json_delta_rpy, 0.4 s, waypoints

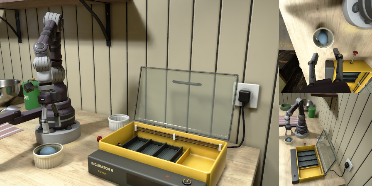R 147 -144 125, 9 0 -100, -27 96 -2, 47. Camera 739 -609 405, -50 83 -24, 86 52 0

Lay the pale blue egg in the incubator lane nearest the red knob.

{"arm": {"position": {"x": -17.3, "y": -8.9, "z": -21.7}, "rotation": {"roll": -0.2, "pitch": 5.0, "yaw": 0.0}}}
